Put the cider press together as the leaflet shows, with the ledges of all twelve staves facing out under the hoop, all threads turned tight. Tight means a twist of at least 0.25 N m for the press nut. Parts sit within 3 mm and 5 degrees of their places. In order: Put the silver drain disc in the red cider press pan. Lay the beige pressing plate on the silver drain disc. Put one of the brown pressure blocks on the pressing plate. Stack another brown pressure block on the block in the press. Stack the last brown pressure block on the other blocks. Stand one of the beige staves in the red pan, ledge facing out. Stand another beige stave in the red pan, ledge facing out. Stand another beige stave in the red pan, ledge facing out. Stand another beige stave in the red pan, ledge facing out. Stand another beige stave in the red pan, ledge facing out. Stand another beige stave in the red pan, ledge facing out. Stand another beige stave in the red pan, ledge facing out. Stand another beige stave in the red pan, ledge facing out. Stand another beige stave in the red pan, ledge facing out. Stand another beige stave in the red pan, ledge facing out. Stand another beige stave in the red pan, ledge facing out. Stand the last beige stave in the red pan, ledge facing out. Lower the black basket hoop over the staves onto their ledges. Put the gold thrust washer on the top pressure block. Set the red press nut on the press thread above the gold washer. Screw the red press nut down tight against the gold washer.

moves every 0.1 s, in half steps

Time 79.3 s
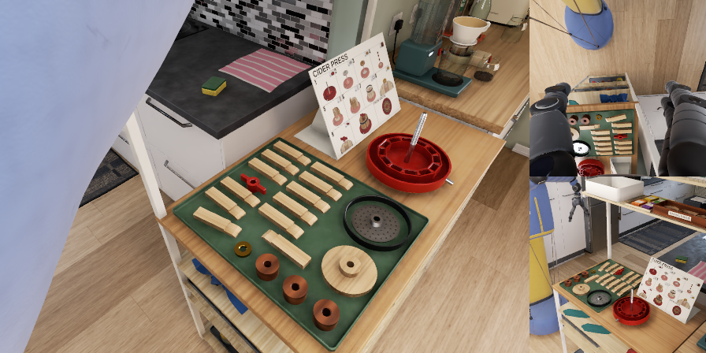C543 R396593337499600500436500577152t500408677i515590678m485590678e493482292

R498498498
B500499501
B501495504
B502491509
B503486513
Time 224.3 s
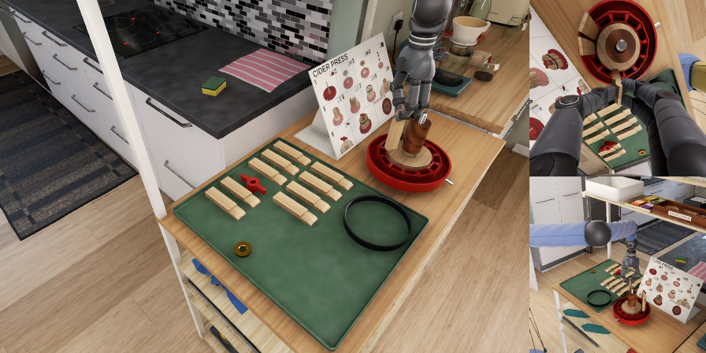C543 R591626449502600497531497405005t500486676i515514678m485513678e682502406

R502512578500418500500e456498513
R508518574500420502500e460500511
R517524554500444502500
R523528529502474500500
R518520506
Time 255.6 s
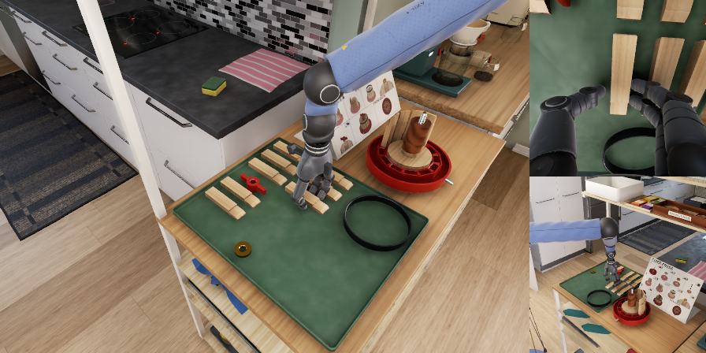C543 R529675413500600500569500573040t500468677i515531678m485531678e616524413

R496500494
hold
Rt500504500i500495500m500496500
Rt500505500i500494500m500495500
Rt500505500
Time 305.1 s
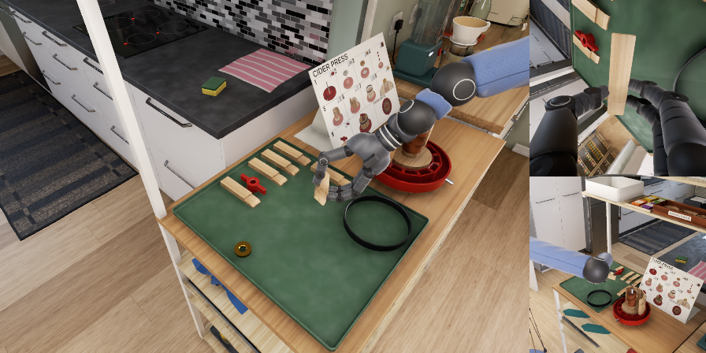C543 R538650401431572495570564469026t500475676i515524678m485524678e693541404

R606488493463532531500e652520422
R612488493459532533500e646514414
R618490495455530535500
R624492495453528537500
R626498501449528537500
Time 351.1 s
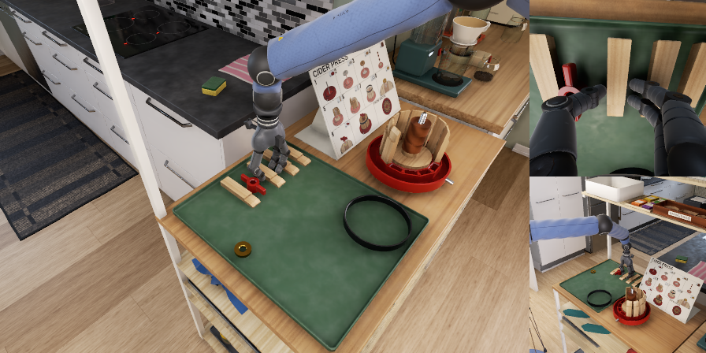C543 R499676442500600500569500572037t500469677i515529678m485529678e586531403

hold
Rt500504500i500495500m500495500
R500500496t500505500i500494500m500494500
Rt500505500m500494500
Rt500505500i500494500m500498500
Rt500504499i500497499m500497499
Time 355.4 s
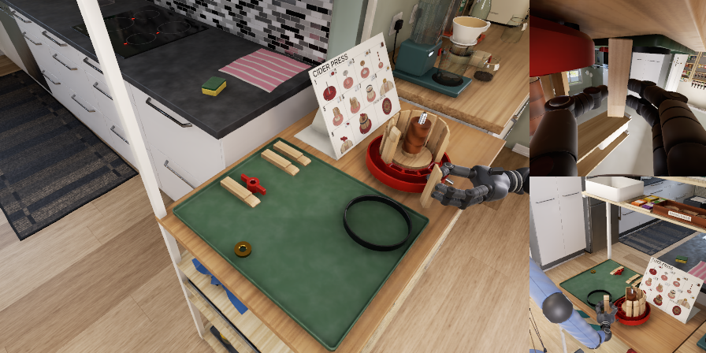C543 R613660409400500497503500400026t500474676i515523678m485523678e739557369

R500522496
R498508496
hold
hold
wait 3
R496498496
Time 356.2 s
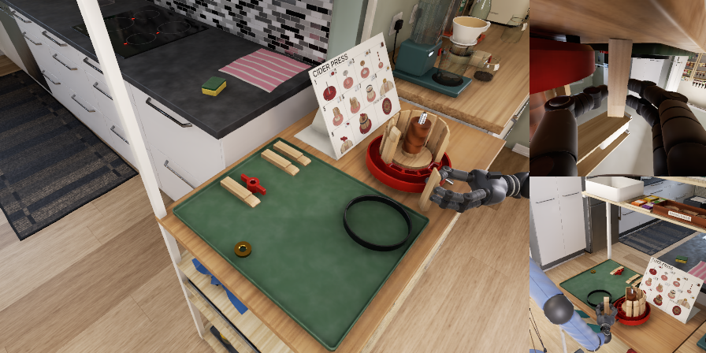C543 R613662409400500497503500400026t500474676i515523678m485523678e737560370

hold
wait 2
Rt500510497i500492498m500492498
Rt500502500i500499500m500499500
Rt500499500i500501500m500501500
Rt500498500i500502500m500502500
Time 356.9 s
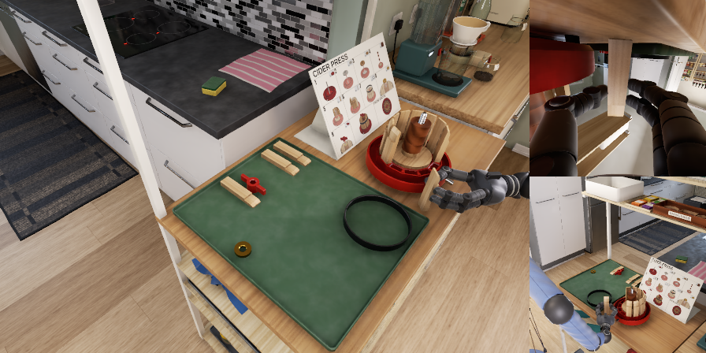C543 R613662409400500497503500400028t500473677i515524678m485524678e737560370

Rt500497500i500503500m500503500
Rt500495500i500506500m500506500
Rt500495500
Rt500498500i500504500
Rt500499500m500502500
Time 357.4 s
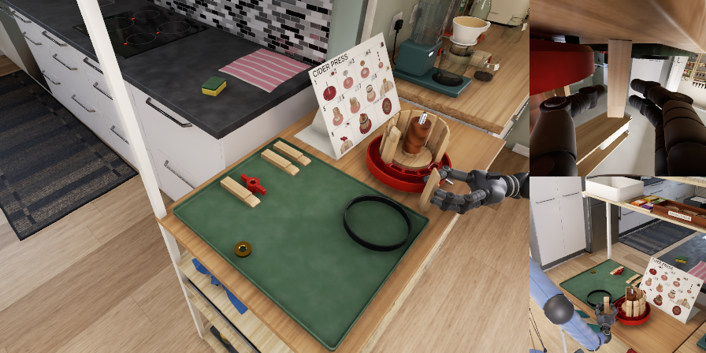C543 R613662409400500497503500400041t500467677i515531678m485531678e737560370

hold
R506494498
R524490499
R542480499496504496500
R550458497488512488500
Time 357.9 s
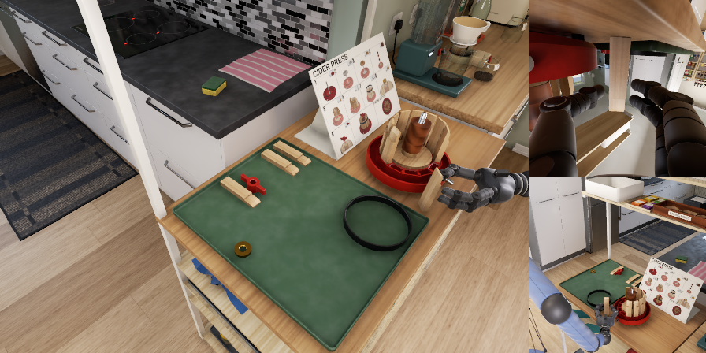C543 R619660410400502499501498400042t500467677i515531678m485531678e739558368

R542436495479522477500
R524424495473528469500
R508420492469532465500
R500418494467534463500
R498416496465534461500t500504500i500495500m500495500
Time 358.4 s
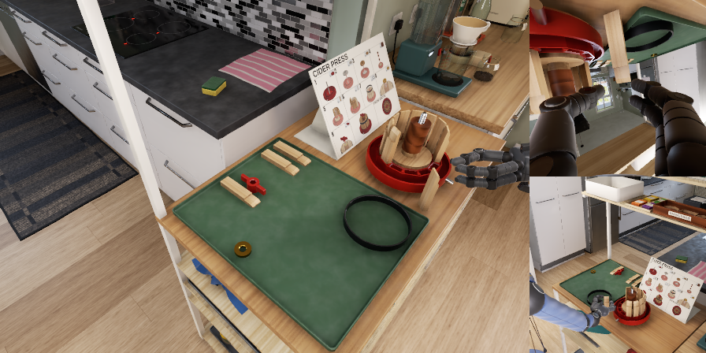C543 R623641410408532522470476408042t500467677i515531678m485531678e758529351

R494428496463534461500t500512500i500488500m500488500
R486444496463536461500t500504499i500497499m500496499
R478466495463536459500t500502500i500498500m500497500
R472484495463536459500t500501500i500499500m500498500
R468494497465534461500t500509498i500493498m500493498
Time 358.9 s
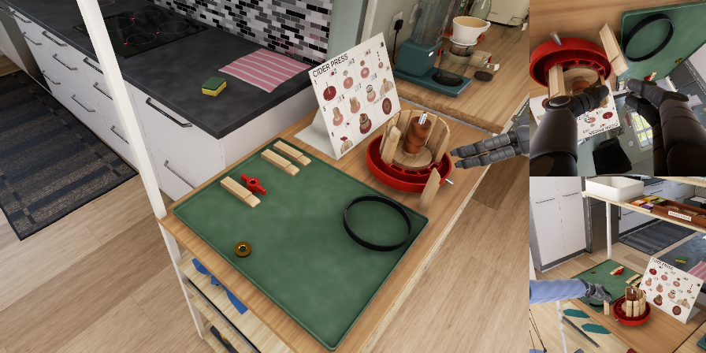C543 R619632409434569531433466434026t500475676i515524678m485523678e764519342

R468498499467534463500t500502500i500497500m500497500
R468498499469532463500t500502500i500498500m500498500
R470498499469532465500t500507498i500495499m500494499
R470502499469532465500t500500501i500500501m500499500
R472508499467532465500t500505499i500496499m500495499
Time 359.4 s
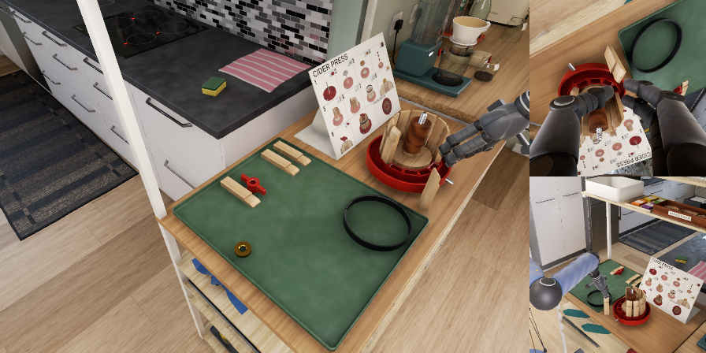C543 R613633409466591523409475466015t500481676i515519678m485517677e748532364

R472514499467532463500t500497502i500501501m500502501e377546623
R472518501467532463500t500498501
R474522499467532463500m500503501e367526605
R480520496473526469500e386510581
R484514496481518478500e417484558
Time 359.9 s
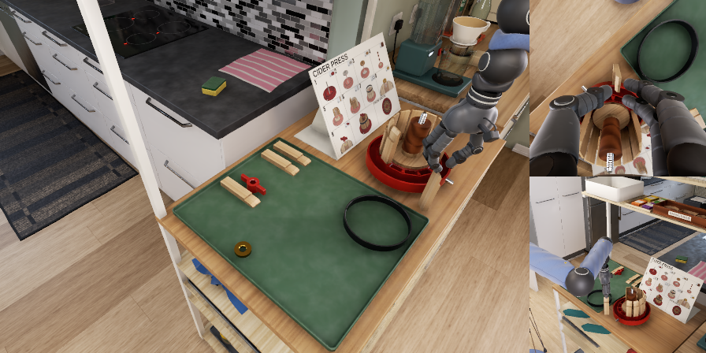C543 R609639409496600503400496494017t500479677i515519678m485519678e719539390

R492506496488510488500e451480533
hold
hold
hold
hold
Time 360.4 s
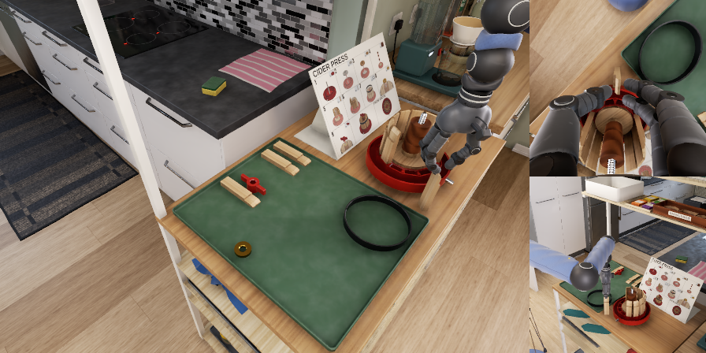C543 R609639409500600500400500497018t500479677i515519678m485519678e712536394

R498508498502502500500
R500520496502504500500e498498500
R502530496e496490502
R500532496e494484504
R500528496e498488502
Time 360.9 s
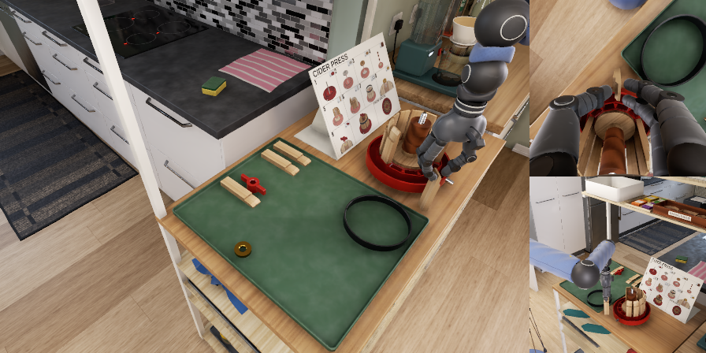C543 R609646409500600500400500499018t500479677i515519678m485519678e711535395

R500520496e500496500
R500510498
hold
hold
Rt500504500i500496500m500496500
Rt500505500i500495500m500495500
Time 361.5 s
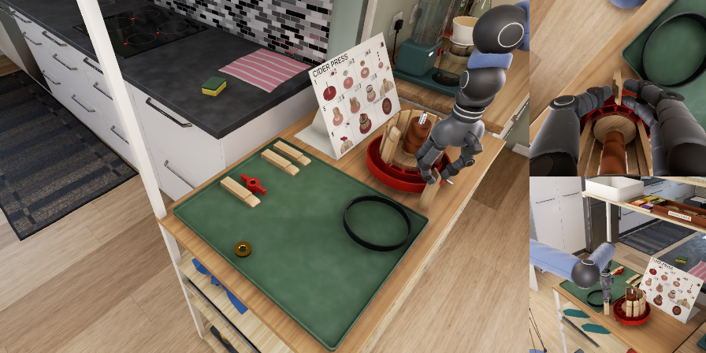C543 R609649409500600500400500499017t500479677i515519678m485519678e711534395

Rt500505500i500495500m500495500
Rt500505500i500495500m500495500
Rt500505500i500495500m500495500
Rt500503499i500498499m500498499
Rt500508496i500494497m500494497
Rt500513493i500490495m500490495
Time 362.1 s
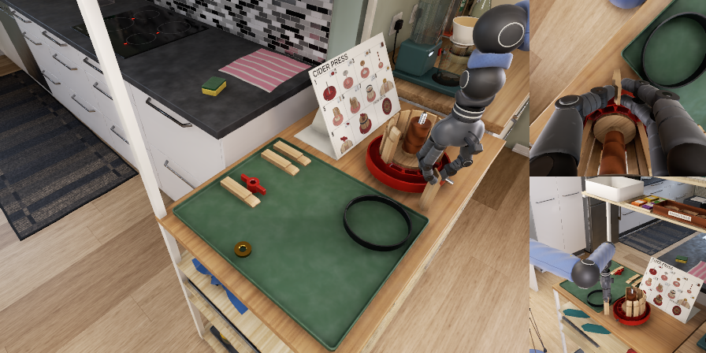C543 R609649409500600500400500499006t500485677i515514678m485514678e711534395

Rt500514493i500489495m500489495
Ri500489496m500489496
hold
hold
hold
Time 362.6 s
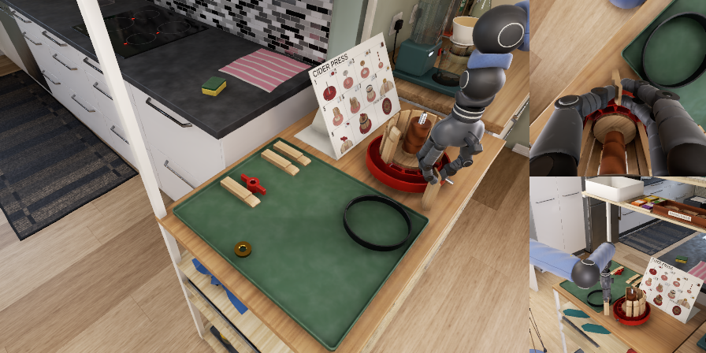C543 R609649409500600500400500499005t500486676i515513678m485513678e711534395

R500474496500504500500e502476500
R504448496500510500500e512456496
R514416500502534502500e528458485
R528402511502558502500e543468475
R539414549500572504500e547474473
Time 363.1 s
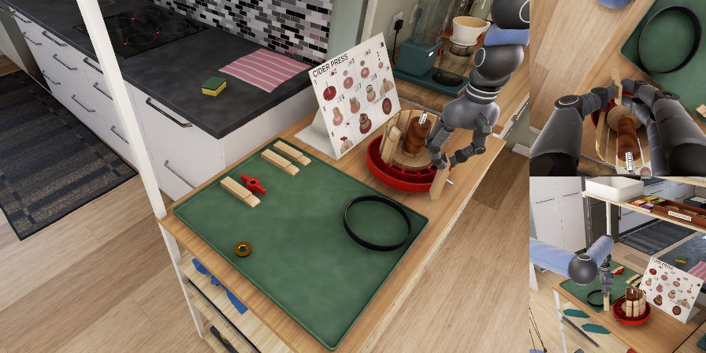C543 R612634410499600501402498522005t500486676i515513678m485513678e716526393

R542444589500574504500e535482479
R541478609500570504500
R533502607500560502500e504470496
R526522579500538502500e496470502
R517524554
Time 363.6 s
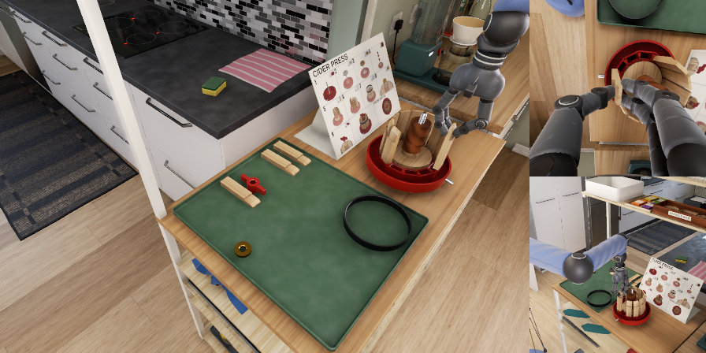C543 R621630434496600501428496569005t500486676i515513678m485513678e720520390

R509514524504506500500
hold
hold
hold
hold
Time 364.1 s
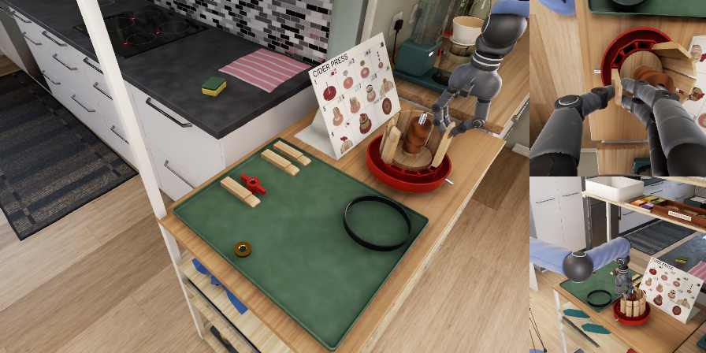C543 R623632438496600503430495571005t500486676i515513678m485513678e720520390

R498500498500498500500
R498502496502496500500
R498504496
R500502496502498500500
R500502496502498500500
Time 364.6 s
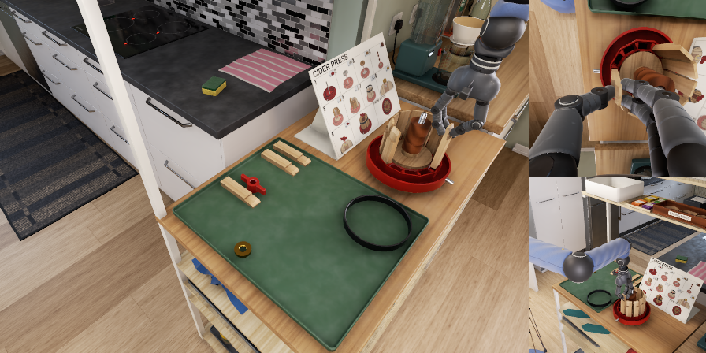C543 R622634438496600504428495569005t500486676i515513678m485513678e720520390

R498504496502496500500
R498506496
R498508496
R500508496
R500506496
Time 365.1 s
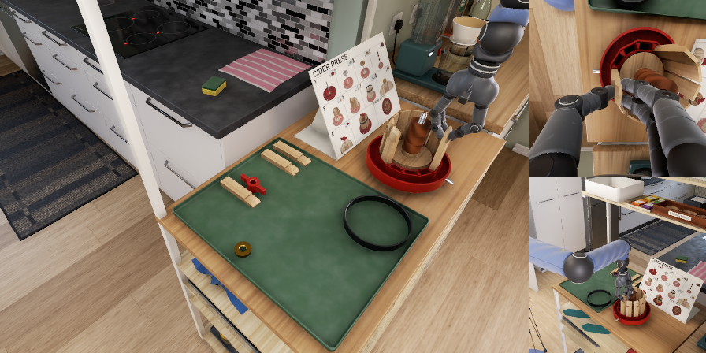C543 R622636437496600504427494568005t500486676i515513678m485513678e720521390

R500506496
R498508496
R498508498
R498506498
R500506498
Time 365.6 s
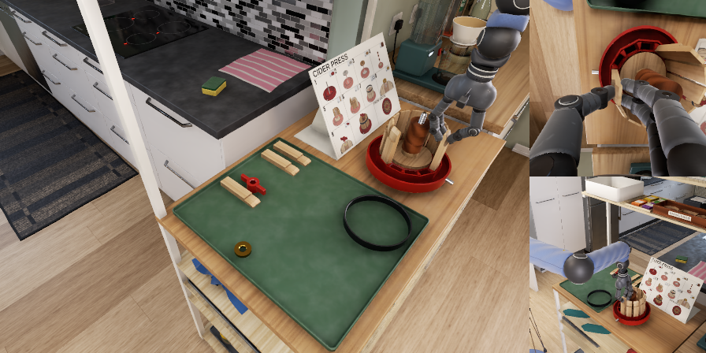C543 R622639438496600504427494568005t500486676i515513678m485513678e719522390

R500506496
R500506496t500512495i500488495m500488495
R500506496
R500508498
R498508498
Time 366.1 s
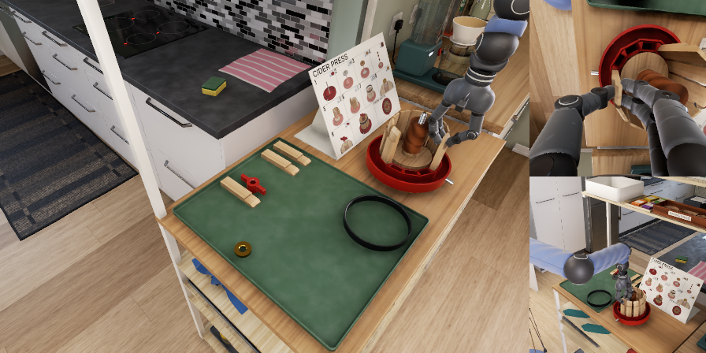C543 R622642437496600504427494568005t500486676i515513678m485513678e719523390

hold
R500496496
hold
hold
hold
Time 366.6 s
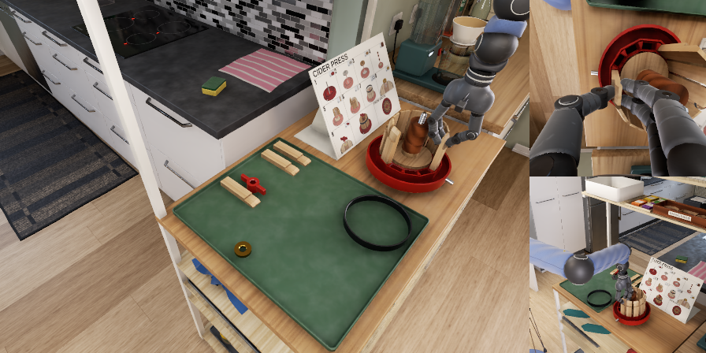C543 R622642437496600504427494568005t500486676i515513678m485513678e719523390

hold
hold
Rt500506498i500494498m500494498
Rt500501500i500499500m500499500
Rt500499500i500501500m500501500
Rt500497500i500503500m500503500
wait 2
Ri500501500m500501500
Ri500501500m500501500
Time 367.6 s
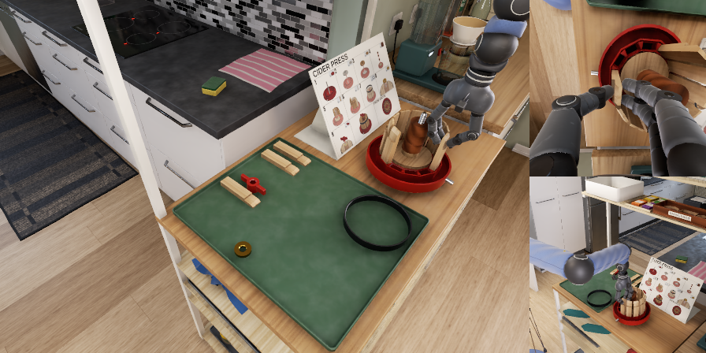C543 R622642437496600504427494568012t500482676i515516678m485516678e719523390

R500484496t500499500
R500464496i500501500m500501500
R494442492500490500500t500492500i500508500m500508500
R482424482500470498500t500486500i500514500m500514500
R467424469502446496500t500488500i500512500m500512500
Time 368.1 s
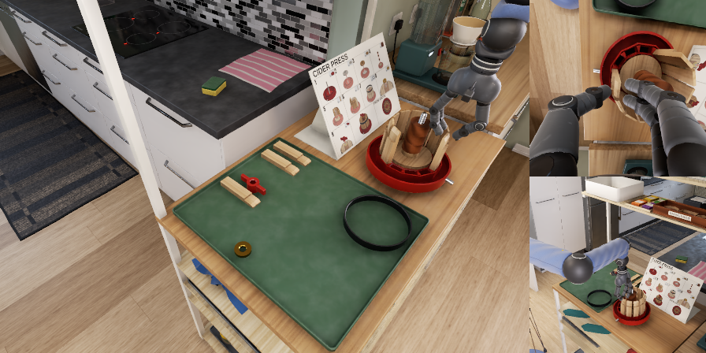C543 R621631436495600504421494561026t500475677i515523678m485523678e720521390

R453444457502422496500e478476513
R445464453502408496500e472478517
R443474453500404494500e465484523
R441478459500404494500e455486527
R437486468502404496500e453486527
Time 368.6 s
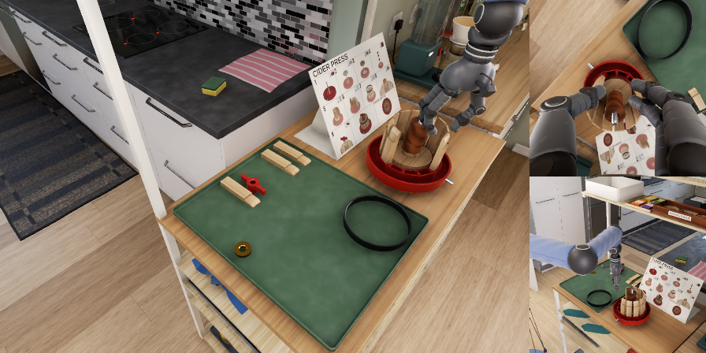C543 R608622425497600503401497486040t500468677i515530678m485530678e712515395

R433496478502402496500e443490531
R428504488500402496500e433494534
R422512500500404496500e425496536
R418522510502404498500e421500534
R416528518502404498500e413500534
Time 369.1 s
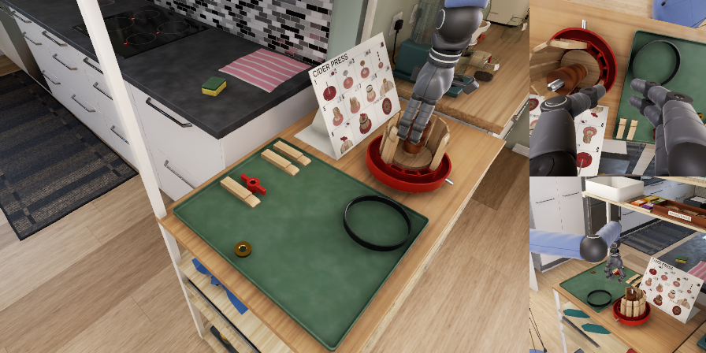C543 R591624424498600502440500420040t500468677i515530678m485530678e693512404

R413530522502404498500e413502532
R411532524502404498500e407504530
R411534524502402498500e407504526
R411534526502402498500e401508524
R411536528502404500500e399510520
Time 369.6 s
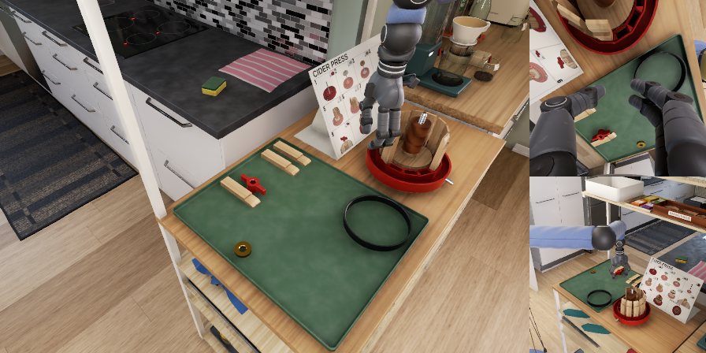C543 R568633430499600501523501403040t500468677i515530678m485530678e667513412

R411538530502404500500e398506515
R411540530502402500500e394506511
R409536530502402500500e392506507
R409536532502404500500e390508503
R409538532502404500500e382508497
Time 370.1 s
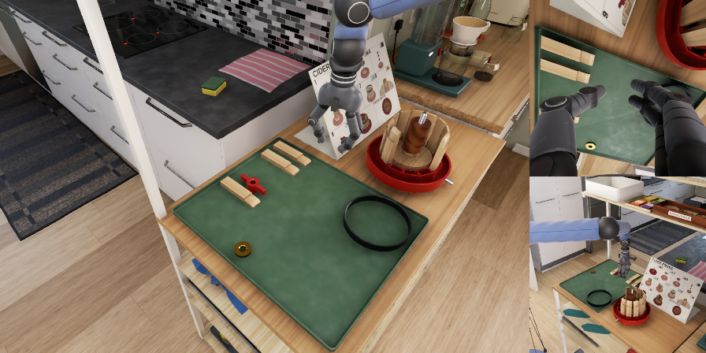C543 R542645440499600500593500464040t500468677i515531678m485530678e638513414

R409540532502404500500
R409538532502402500500
R409538532500402500500
R413542530500406500500
R419548528502414502500
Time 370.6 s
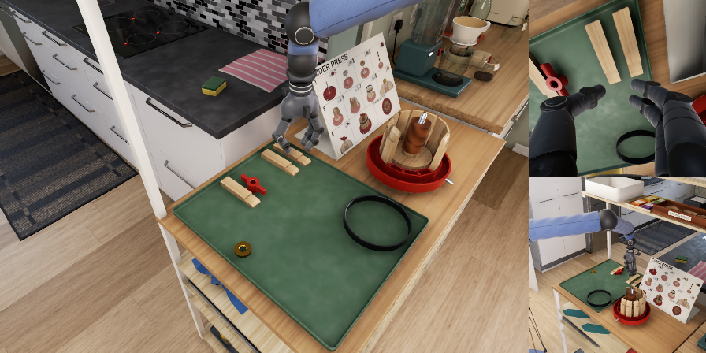C543 R519657448501600499588500548040t500468677i515531678m485530678e606516410

R439548521502434502500
R468548509502464500500e446552487
R492536502502488500500e480554496
R502516498502498502500
hold
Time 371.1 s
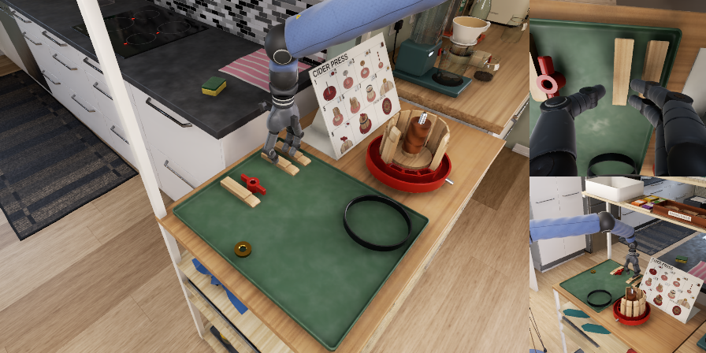C543 R510667452500600499568500573040t500468677i515531678m485530678e595524407

R500500494
hold
hold
R498506498
R500516498
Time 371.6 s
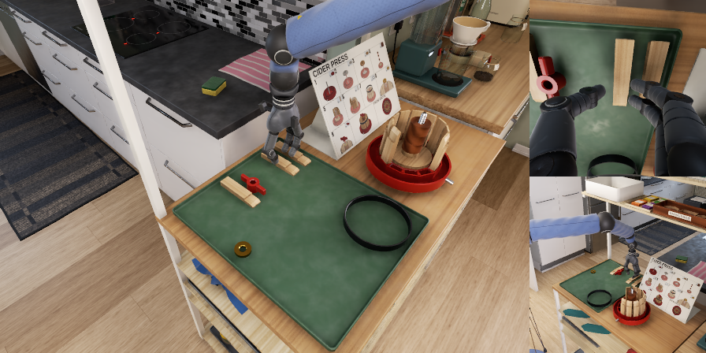C543 R510668452500600500568500573040t500468677i515531678m485530678e595524407

R500526498
R500532496
R500528496
R500520498
hold
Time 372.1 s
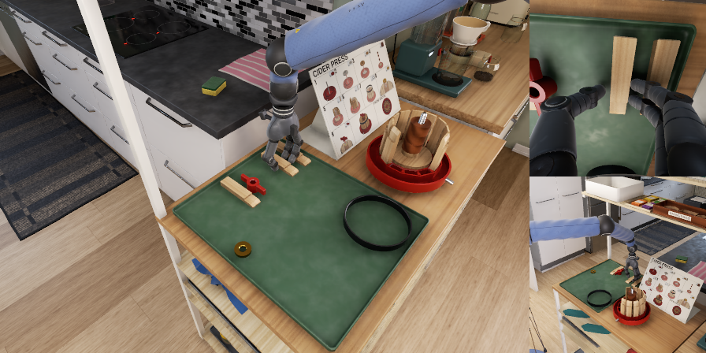C543 R510675452500600500568500573040t500468677i515531678m485530678e593530406

R500502494
R496498492
R494500490
R494500490
hold
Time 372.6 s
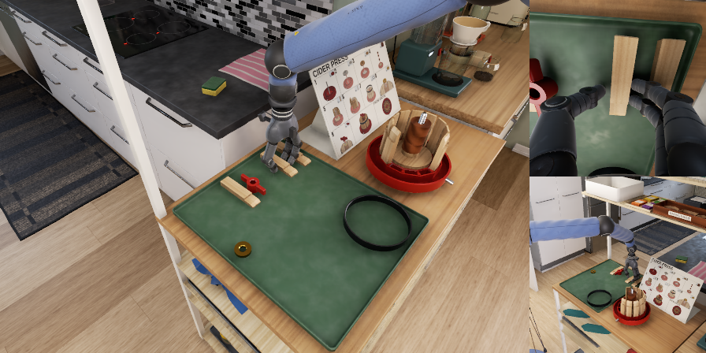C543 R509676451500600500568500573040t500468677i515531678m485531678e592530406

hold
Rt500504500i500496500m500495500
Rt500505500i500495500
Ri500495500m500495500
Rt500505500i500495500m500495500
